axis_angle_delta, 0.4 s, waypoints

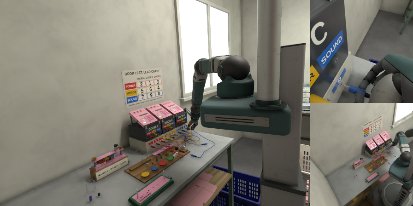R 495 -477 33, 53 21 -82, -18 -92 -36, 0, tips 18 35 106, 18 56 108, 6 45 62. Camera -76 733 527, 58 -79 -18, -81 -57 -10

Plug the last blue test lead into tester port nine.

position: 0.6 -0.1 0.0; rotation: 0.75 0.66 -0.02 0.3; gripper: 0.0; thumb: 0.1 0.8 -0.4; index: 0.2 -0.9 -0.6; middle: 0.0 -0.1 0.0
